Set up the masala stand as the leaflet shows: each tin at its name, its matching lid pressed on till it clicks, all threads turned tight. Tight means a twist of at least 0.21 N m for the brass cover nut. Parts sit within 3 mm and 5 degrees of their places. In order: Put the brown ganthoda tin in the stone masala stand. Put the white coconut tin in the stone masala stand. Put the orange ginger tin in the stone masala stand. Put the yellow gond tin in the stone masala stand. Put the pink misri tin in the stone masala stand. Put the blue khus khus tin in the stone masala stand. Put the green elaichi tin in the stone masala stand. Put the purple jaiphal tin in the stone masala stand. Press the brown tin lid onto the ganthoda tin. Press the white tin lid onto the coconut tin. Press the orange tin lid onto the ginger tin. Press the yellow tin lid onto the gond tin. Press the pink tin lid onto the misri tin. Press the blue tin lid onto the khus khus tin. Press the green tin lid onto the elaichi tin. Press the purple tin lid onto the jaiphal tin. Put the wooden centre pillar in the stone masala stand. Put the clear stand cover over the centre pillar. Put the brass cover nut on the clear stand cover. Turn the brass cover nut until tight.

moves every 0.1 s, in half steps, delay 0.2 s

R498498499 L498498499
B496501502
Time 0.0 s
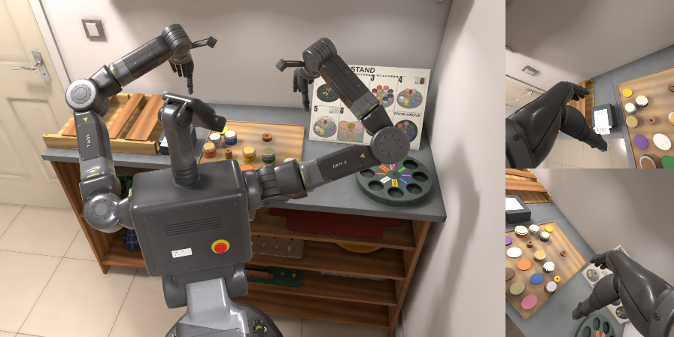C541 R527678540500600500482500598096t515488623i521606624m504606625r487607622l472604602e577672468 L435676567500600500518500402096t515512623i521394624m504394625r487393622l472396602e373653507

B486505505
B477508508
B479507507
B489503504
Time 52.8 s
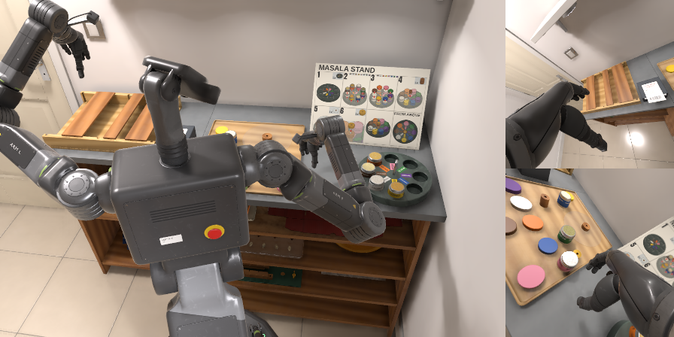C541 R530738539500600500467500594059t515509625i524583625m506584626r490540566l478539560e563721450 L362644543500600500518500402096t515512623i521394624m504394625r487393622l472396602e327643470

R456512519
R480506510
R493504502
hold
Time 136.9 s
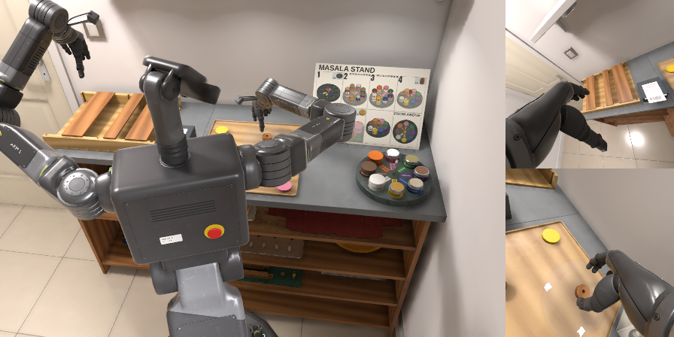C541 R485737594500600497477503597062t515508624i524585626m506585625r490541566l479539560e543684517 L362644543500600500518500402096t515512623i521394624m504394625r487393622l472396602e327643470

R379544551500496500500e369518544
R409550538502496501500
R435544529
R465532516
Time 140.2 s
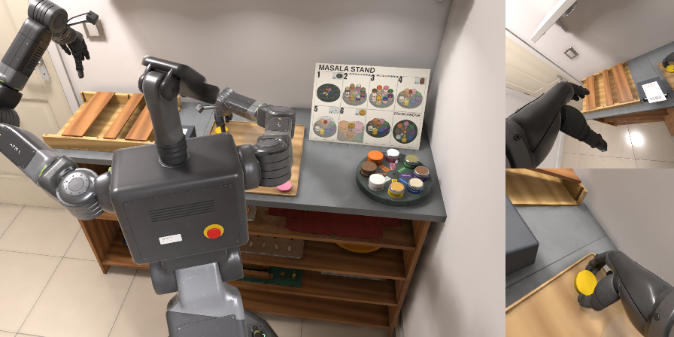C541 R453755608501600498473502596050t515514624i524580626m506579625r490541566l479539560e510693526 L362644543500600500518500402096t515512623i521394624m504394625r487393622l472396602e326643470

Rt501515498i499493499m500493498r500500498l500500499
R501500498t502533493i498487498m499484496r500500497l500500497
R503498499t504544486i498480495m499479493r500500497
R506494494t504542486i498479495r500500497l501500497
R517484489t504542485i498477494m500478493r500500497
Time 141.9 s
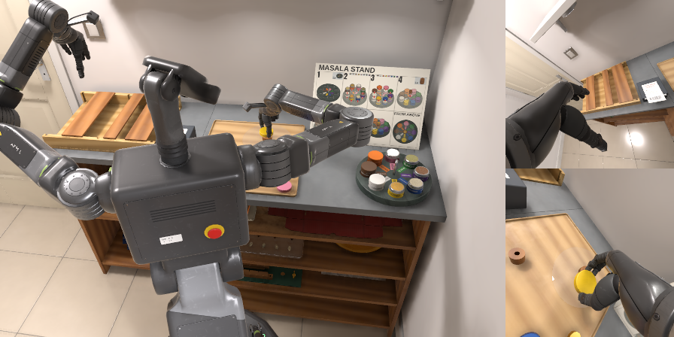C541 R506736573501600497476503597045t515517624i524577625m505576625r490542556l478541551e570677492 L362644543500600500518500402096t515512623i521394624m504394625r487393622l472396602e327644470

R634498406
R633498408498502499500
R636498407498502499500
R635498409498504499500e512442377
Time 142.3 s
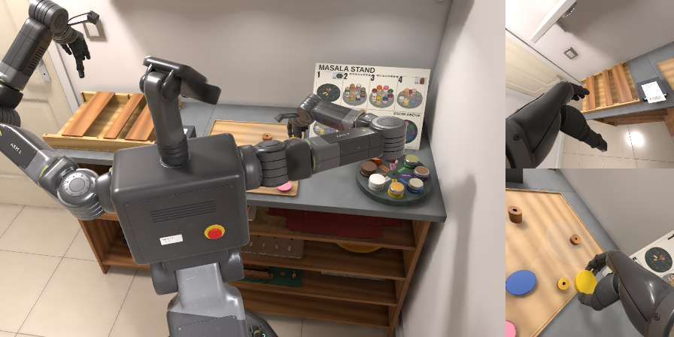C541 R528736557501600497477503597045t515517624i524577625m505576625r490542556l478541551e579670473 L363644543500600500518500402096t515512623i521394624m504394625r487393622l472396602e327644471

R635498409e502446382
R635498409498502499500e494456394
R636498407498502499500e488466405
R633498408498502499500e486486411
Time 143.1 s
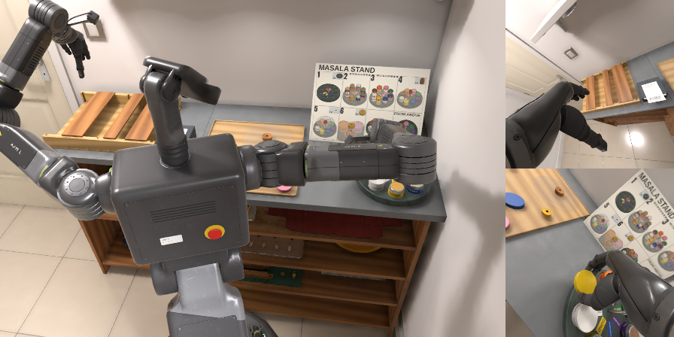C541 R580736523501600495481505598045t515517624i524577625m505576625r490542556l478541551e580655431 L363644542500600500518500402096t515512623i521394624m504394625r487393622l472396602e327643470

R580510445
R558514461
R533512478
R514506490
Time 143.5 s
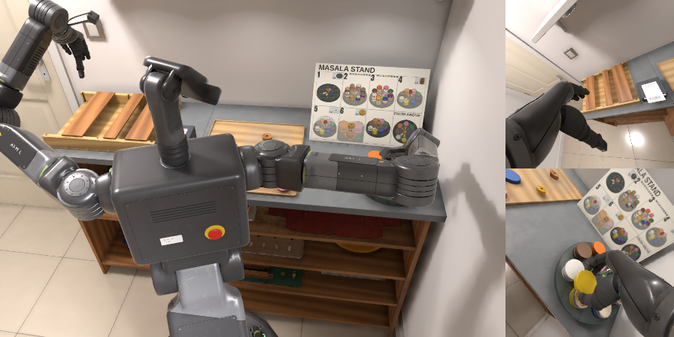C541 R603737507500600495481505598045t515517624i524577625m505576625r490542556l478541551e578662422 L363644542500600500518500402096t515512623i521394624m504394625r487393622l472396602e326643470

R505500498501502498500
hold
hold
hold
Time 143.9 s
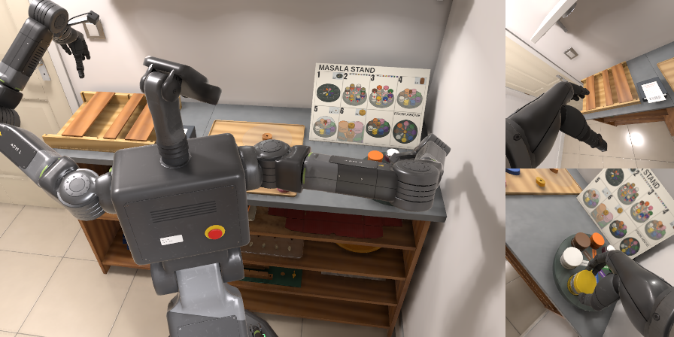C541 R606739505501600495482505598045t515517624i524577625m505576625r490542556l478541551e578663421 L363644542500600500518500402096t515512623i521394624m504394625r487393622l472396602e326644470

hold
hold
R494498504
R492498504
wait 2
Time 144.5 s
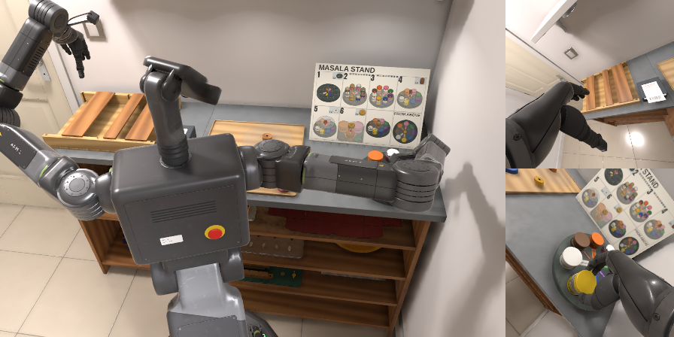C541 R606739505501600495482505598045t515517624i524577625m505576625r490542556l478541551e578663421 L363644542500600500518500402096t515512623i521394624m504394625r487393622l472396602e326643470

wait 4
R497502501501500496500
R496508501503500492500
R496512499505500491500
R496514499
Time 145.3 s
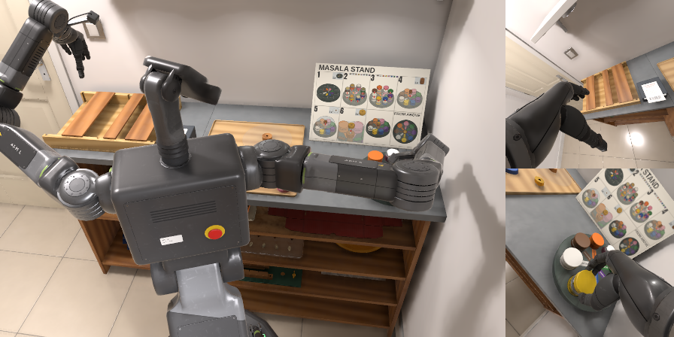C541 R606739506502600495482505598045t515517624i524577625m505576625r490542556l478541551e578662421 L363644542500600500518500402096t515512623i521394624m504394625r487393622l472396602e326643470

R497516501
R497516501
R499518502
R499516502
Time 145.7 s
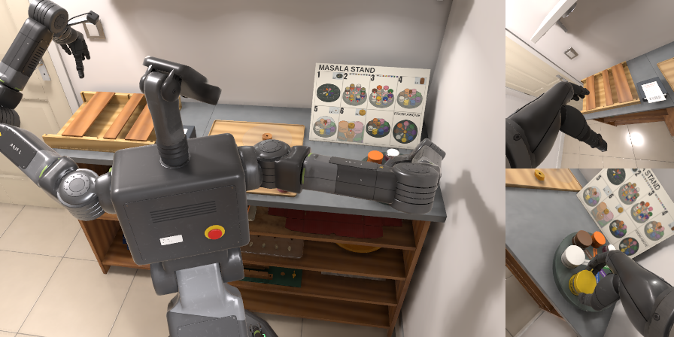C541 R605742505505600497482504598045t515517624i524577625m505576625r490542556l478541551e577663420 L363644542500600500518500402096t515512623i521394624m504394625r487393622l472396602e326643470

R497518501
R498520499t502543485m501480494r500501500l500501499
R498520499
Rt504543485m500480494
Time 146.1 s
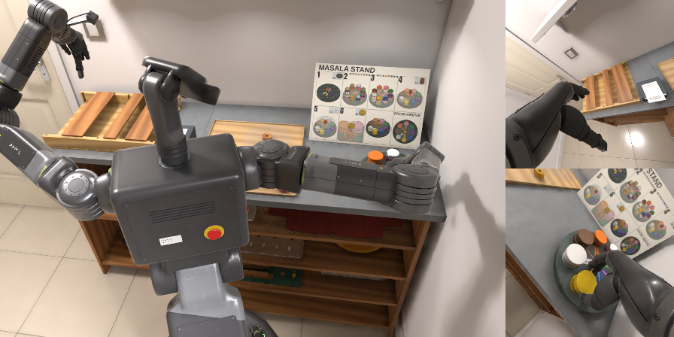C541 R605744506506600498482503598044t515516624i524576625m505575625r490542556l478541551e578665421 L362644542500600501518501402096t515512623i521394624m504394625r487393622l472396602e327643470

R500508500
R500498500
R500490500
R498484499
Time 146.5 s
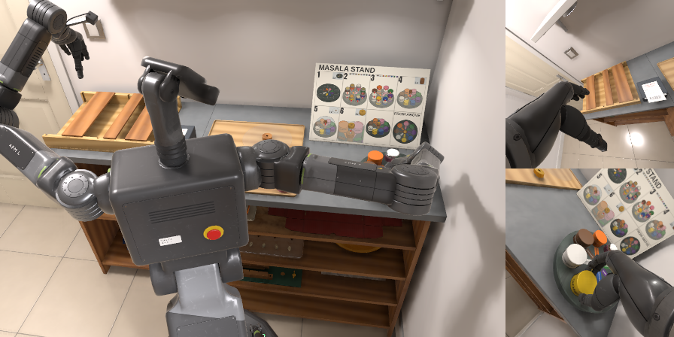C541 R605744506506600498482503598044t514516624i524575625m506575625r490543556l478542550e578665421 L362644542500600500518500402096t515512623i521394624m504394625r487393622l472396602e327643471

R498484499
R496488499
hold
hold
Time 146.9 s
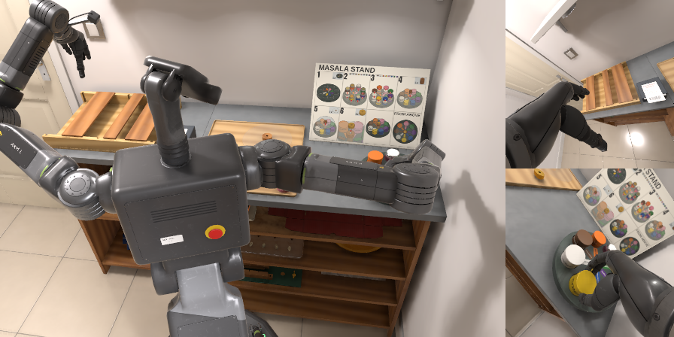C541 R606742506505600498482503598045t514516624i524576625m506576625r490543556l478542550e577663420 L363644542500600500518500402096t515512623i521394624m504394625r487393622l472396602e326643470

hold
hold
hold
R497502501t502523495i499489498m500489497
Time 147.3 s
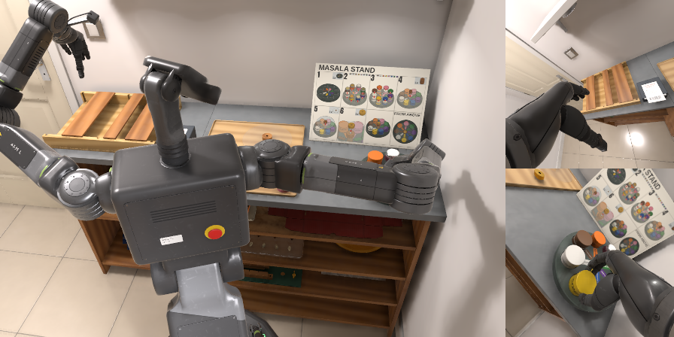C541 R605742506505600498482503598045t514516624i524576625m506576625r490543556l478542550e577663420 L363644542500600500518500402096t515512623i521394624m504394625r487393622l472396602e326643470

R497508501t499500500i500499500m500499500
R498508499t500499500i500501500m500501500
R498506499t500499500i500502500m500501500
Rt500499500i500502500m500502500
R497498501t500498500i500502500m500502500
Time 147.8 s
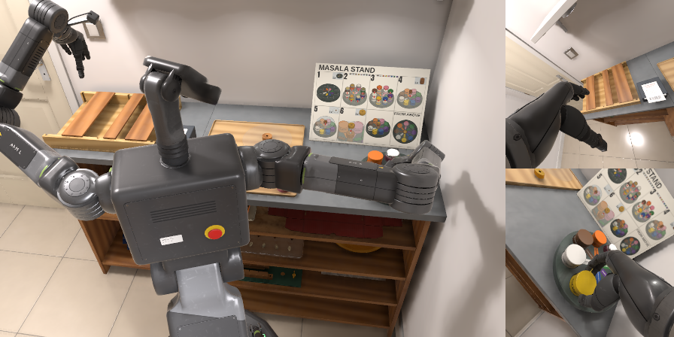C541 R605744506505600498482503598048t514513625i524577625m506577625r490543556l478542550e578664421 L363644542500600500518500402096t515512623i521394624m504394625r487393622l472396602e326643470

R497492501t501493499i499508500m500509500r500498503l500498503
R496484501t501494500i499508500m500509500r500497504l500499503
R489470502501498498500t501496500i500505500m500505500r500498506l501498506
R475462506501496498500t501500500i500500501r500500504l501499503
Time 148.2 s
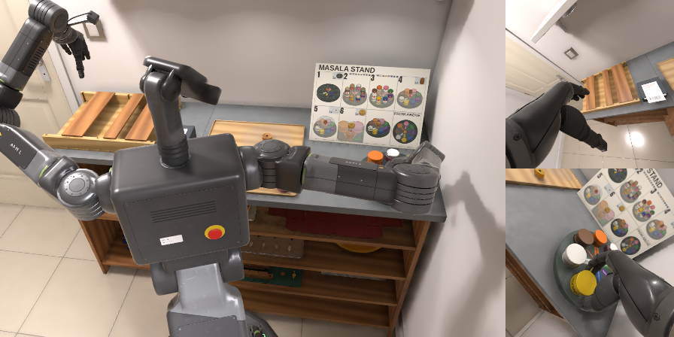C541 R605743505505600497482503598059t514509624i524584625m506583625r490542558l478541552e578664420 L363644542500600500518500402096t515512623i521394624m504394625r487393622l472396602e326643470

R443466512500490500500t500501500i500499500m500499500r500500503
R409478518499482502500r500500502l500500502
R375490525499476504500r500500502
R353496528499472504500r500500502
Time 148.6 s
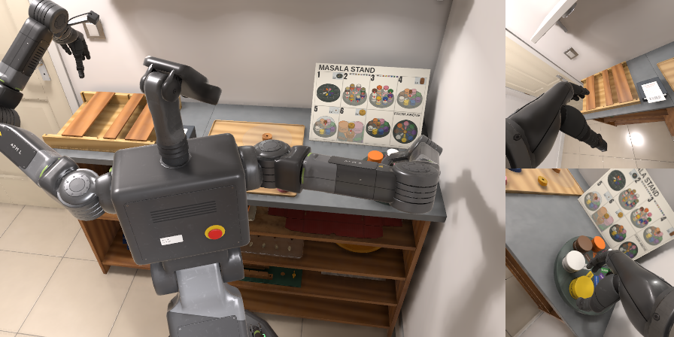C541 R599738507506600498478503597063t515508624i524585626m506586625r490540563l478539556e577660418 L363644542500600500518500402096t515512623i521394624m504394625r487393622l472396602e326643470

R339498531499470504500r500500502l501500502
R337498531499470502500
R335498532499470504500
R335500532499468504500
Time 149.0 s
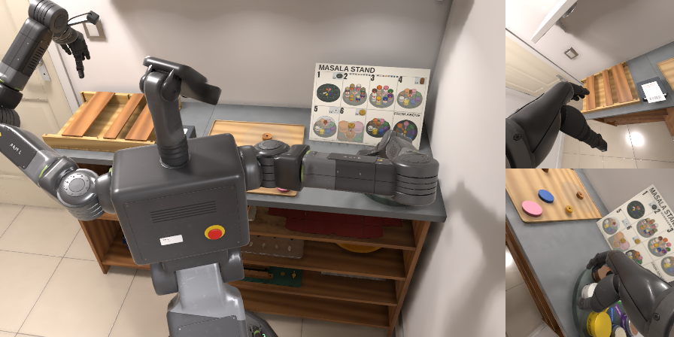C541 R575737511505600498463504593063t515508624i524585625m506586625r490540565l478539558e577656421 L363644542500600500518500402096t515512623i521394624m504394625r487393622l472396602e327643470

R335506532499468504500
R339514531501470504500
R351532527501472504500e517544605
R367546524499476504500
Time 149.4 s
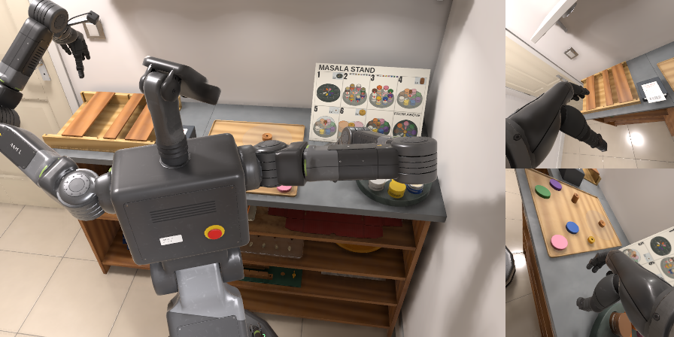C541 R544737517504600498444504583063t515508624i524585625m506586625r490540566l479539559e580653434 L363644542500600500518500402096t515512623i521394624m504394625r487393622l472396602e327643470

R396550519499480502500
R425542515500486500500
R455528508502492501500
R478514503
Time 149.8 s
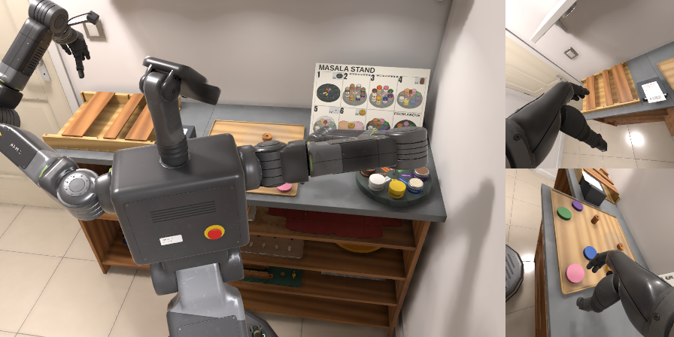C541 R519745521502600498431503573063t515508624i524585625m506586625r490540566l479539559e582662454 L362644543500600500518500402096t515512623i521394624m504394625r487393622l472396602e327644471

R494504500
R498500499500500500500
hold
hold
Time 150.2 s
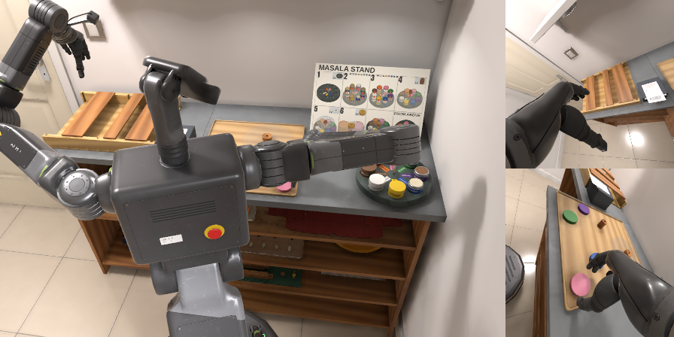C541 R513749522502600498429502570063t515508624i524585625m506586625r490540566l479539559e582665461 L362644543500600500518500402096t515512623i521394624m504394625r487393622l472396602e327644471

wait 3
R501500498
hold
hold
R498498499
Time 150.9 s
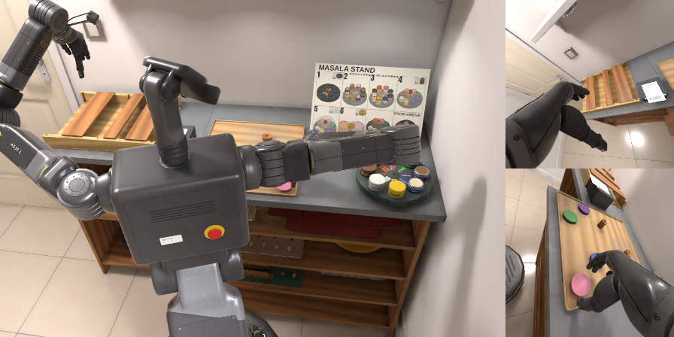C541 R513749522502600498429502570063t515508624i524585625m506586625r490540566l479539559e582665461 L362644543500600500518500402096t515512623i521394624m504394625r487393622l472396602e327644471

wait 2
R498502499
R497508497
R497520497
R498528499
R500528500
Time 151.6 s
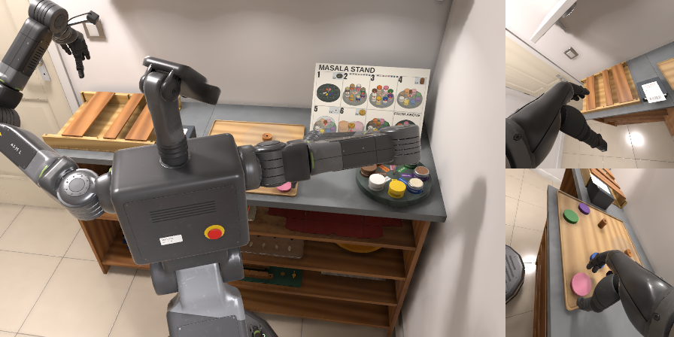C541 R513750522502600498429502570063t515508624i524585625m506586625r490540566l479539559e582665461 L362644543500600500518500402096t515512623i521394624m504394625r487393622l472396602e327644471

R498518499
R498508499
hold
hold
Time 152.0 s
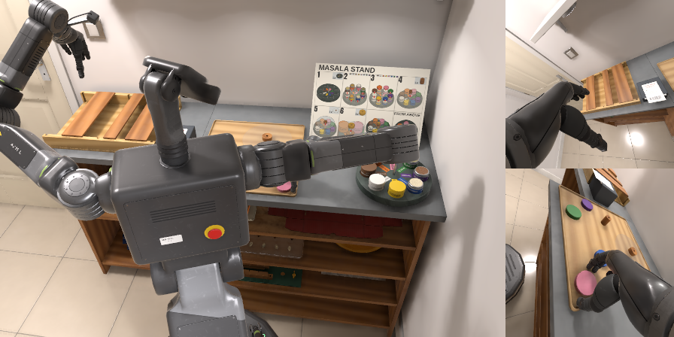C541 R513755522502600498429503570063t515508624i524585625m506586625r490540566l479539559e581667463 L362644543500600500518500402096t515512623i521394624m504394625r487393622l472396602e327644471

Rt500503500i500497500m500497500
Rt500506500i500495500m500495500
Ri500495500
Rt500505500i500495500m500495500
Rt500504500i500495500m500495500
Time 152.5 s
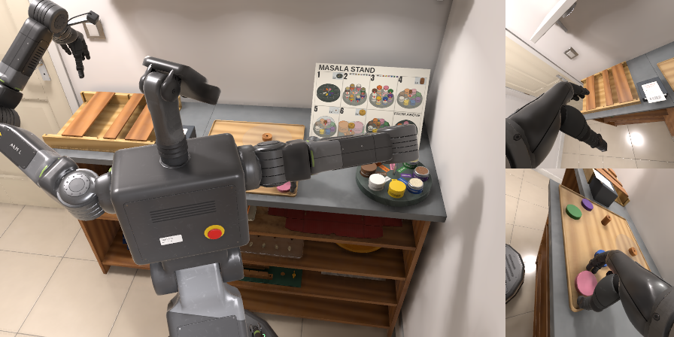C541 R513755522502600498429502570056t515512624i524582625m506582625r490540566l479539559e581667464 L362644543500600500518500402096t515512623i521394624m504394625r487393622l472396602e327644471

Rt500504500i500495500m500495500
Rt500499500i500495500m500501500
Rt500506500i500497500m500497500
Rt502524496i499490499m500490498r500500498l500500498
Rt503539489i498483497m499482495r500500497
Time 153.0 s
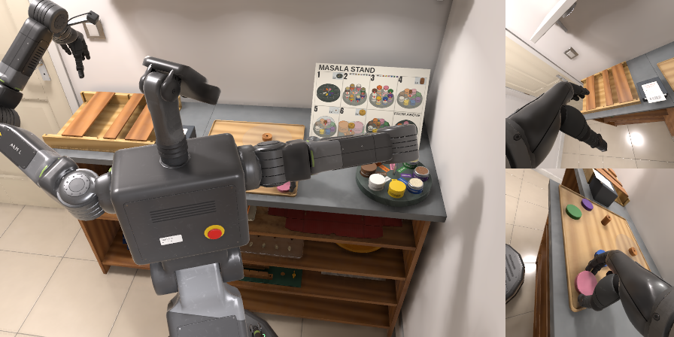C541 R513755522502600498429502570050t515513624i524577625m506579625r490540566l479539559e581667464 L362644543500600500518500402096t515512623i521394624m504394625r487393622l472396602e327644471

R500498500t504541486i498479495m499480493r500500497l501500497
R506494500t504541485i498477494m500477492r500500497
R516484503500502500500m500476492r500500497l501501498
R542462512500508500500r500500497l500500498
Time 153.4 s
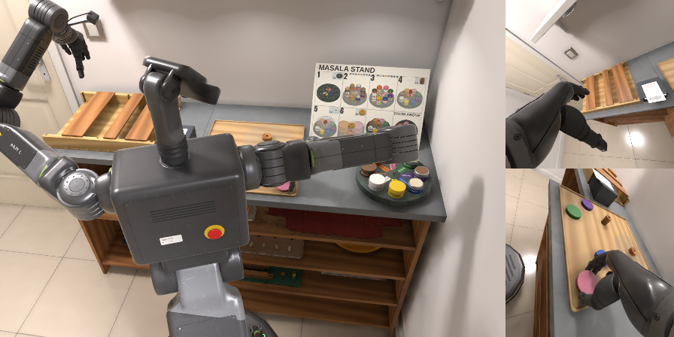C541 R513755522502600498429502570045t516518624i524577625m505578625r490540563l479539557e581667464 L362644543500600500518500402096t515512623i521394624m504394625r487393622l472396602e327644471

R571438520500516500500r500500497l500500498
R609422529500522500500e503462425
R632418535498526499500t502535489i497482496m500481494r500501497l500501498e501466422
R647434540498530499500t502532491i497484497m500482495l500501498e498480438
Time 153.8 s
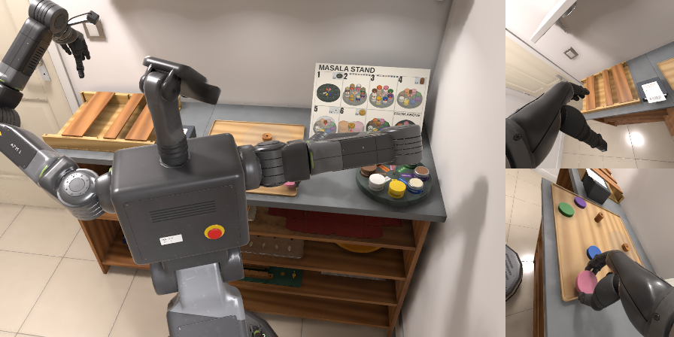C541 R520749524502600498432503574044t516517624i525576625m506577625r490540560l479540554e582663457 L362644543500600500518500402096t515512623i521394624m504394625r487393622l472396602e327644471

R651454541498530499500r500501498l500501498e498490463
R653478542498532499500r500501499e500502483
R652488544499532497500r500501499l500501499e501510503
R653498542499532497500t502536489i498481496m500480494r500501499
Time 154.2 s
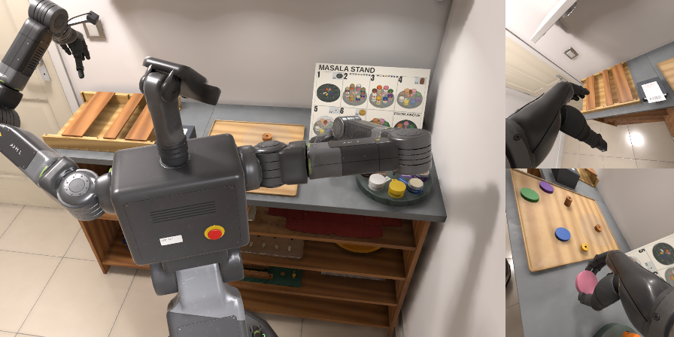C541 R547737531502600497447503585045t516517624i524576625m506577625r490541557l478541552e582658445 L362644542500600500518500402096t515512623i521394624m504394625r487393622l472396602e327644471

R653498542499530497500t502540486i498479495m500478493r499501499
R653498542499530497500t503542485i498478495
R649500541499530497500
R635502538499528497500r500501500
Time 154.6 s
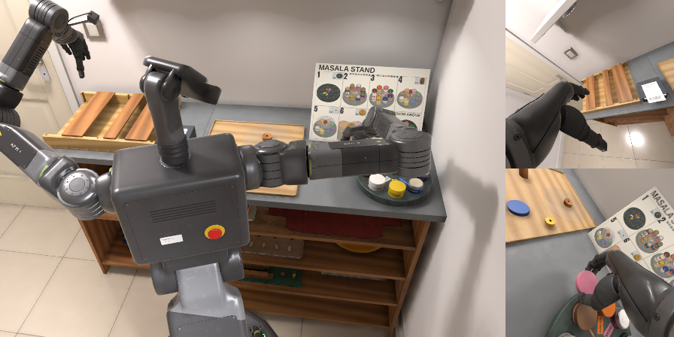C541 R576736539501600496466504594044t515517624i524576625m506577625r490542556l478542551e582661447 L363644543500600500518500402096t515512623i521394624m504394625r487393622l472396602e327644470

R618506532499524497500
R588510526499520497500
R564512518501514498500
R537510510501508498500
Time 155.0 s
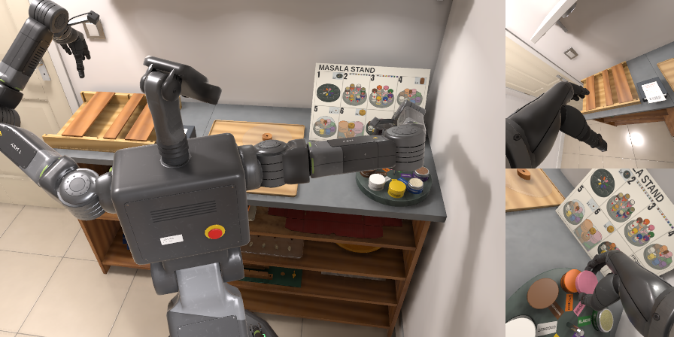C541 R606737547500600494485506599044t515517624i525575625m506577625r490543556l478542551e582666460 L363644543500600500518500402096t515512623i521394624m504394625r487393622l472396602e326644470

R520506505
Rt504535489i497483496m499481494r500500499
Rt503530492i497485497m499483495
hold
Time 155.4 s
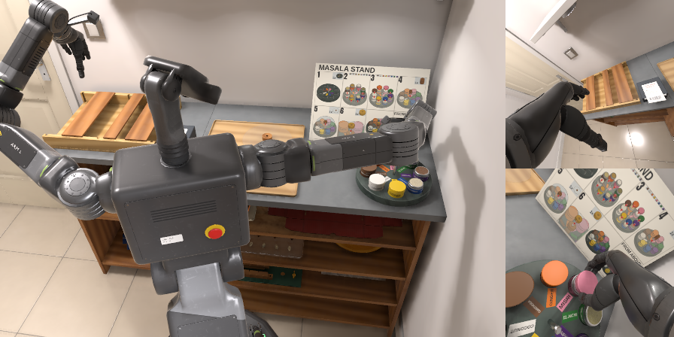C541 R613739549500600494490506599044t515517624i525575625m506577625r490543556l478542551e581667464 L363644543500600500518500402096t515512623i521394624m504394625r487393622l472396602e326644470

hold
hold
hold
R496498499500502500500t503535490i498483497m500482495
Rt503539488i498480496m500480494
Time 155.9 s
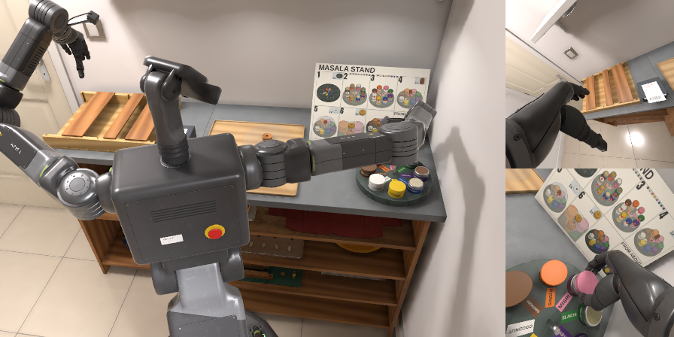C541 R613739550501600494490506599045t515517624i524576625m505577625r490543555l478542551e581667464 L363644543500600500518500402096t515512623i521394624m504394625r487393622l472396602e326644470

Rt504542485i498478495m500478493
Rt503539487i498480495m500479493
Rt502531491i498484496m501483495
Rt502531492i498485497
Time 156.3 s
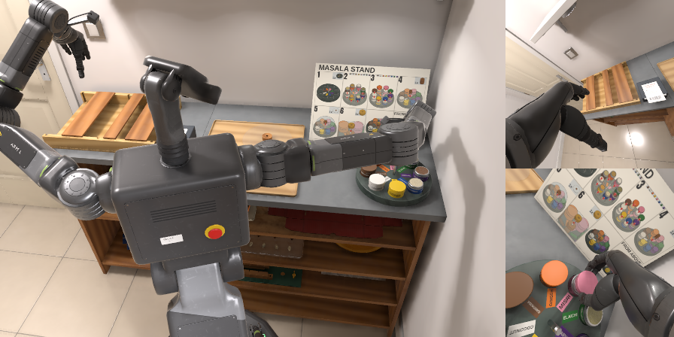C541 R612739549500600494491506599044t515517624i524575625m506577625r490543555l478542551e581667464 L363644543500600500518500402096t515512623i521394624m504394625r487393622l472396602e326644470

R498496499m500484496
hold
hold
hold
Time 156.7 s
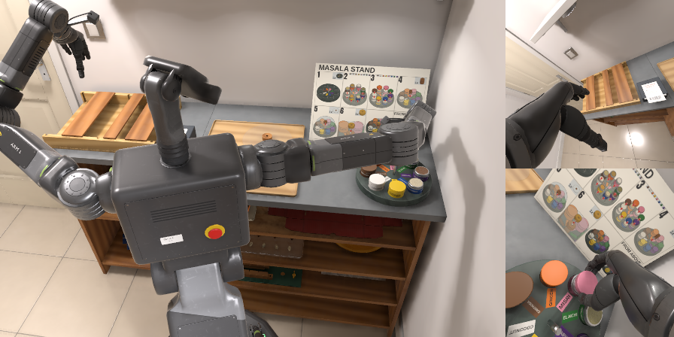C541 R613739549501600494491506599045t515516624i524575625m506577625r490543555l478542551e581667464 L363644543500600500518500402096t515512623i521394624m504394625r487393622l472396602e326644470

R498502499
R496508499502500501500t503534491i498484497m500483495
R496514499t504537489i498482496m500481494
R496514499t504541486i497480495m499479493
R496516499t504540487
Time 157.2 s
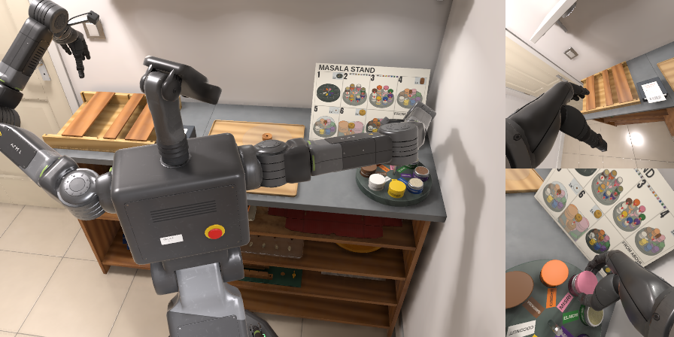C541 R612741549500600495491505599045t515516624i524575625m507577625r490543555l478542551e581667464 L363644543500600500518500402096t515512623i521394624m504394625r487393622l472396602e326644470

R498516499t503532492i498485497m500484495
R498518499t503531492
R498518499
R496518499t502534490m500484495
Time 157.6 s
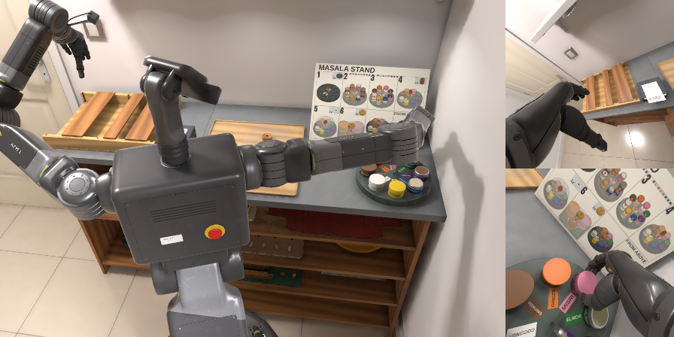C541 R612744549500600495491505599045t515516624i524575625m506577625r490543555l478542551e581667465 L363644543500600500518500402096t515512623i521394624m504394625r487393622l472396602e326644470

R498520499t503537489i498483496m499482495
R499518497498498499500t503541486i497481495m499480494
Rt504543485i497480495
R499508497m500480494
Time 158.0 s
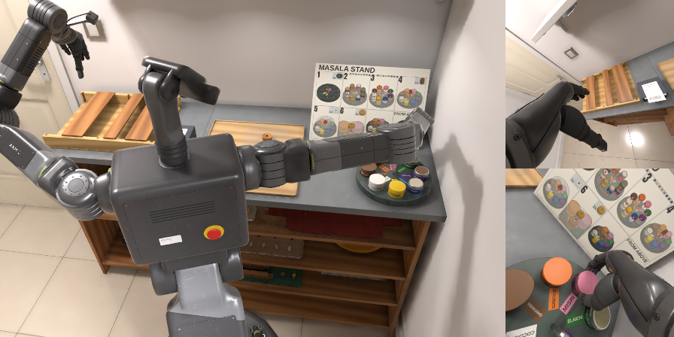C541 R612745550500600497491503600044t515516624i524574625m506576624r490543555l478542551e581668466 L362644542500600500518500402096t515512623i521394624m504394625r487393622l472396602e327643470

R501496498
R501488498
R499482497
R497482497t503539487i498481496m500480494
